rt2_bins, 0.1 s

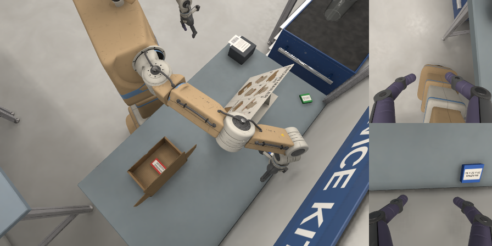R 317 -716 122, 4 -17 -98, 97 25 0, 86, tips 0 -51 146, 0 51 147. L 374 154 120, 17 4 -98, 22 -98 0, 54, tips 0 36 146, 0 -35 146. Base. Camera -67 -653 1049, 16 32 -93, 89 -46 -1

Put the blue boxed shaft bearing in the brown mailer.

0 128 128 128 128 128 128 81 128 128 128 128 128 128 128 128 128 128 128 128 144 128 128 128 128 128 128 139 132 134
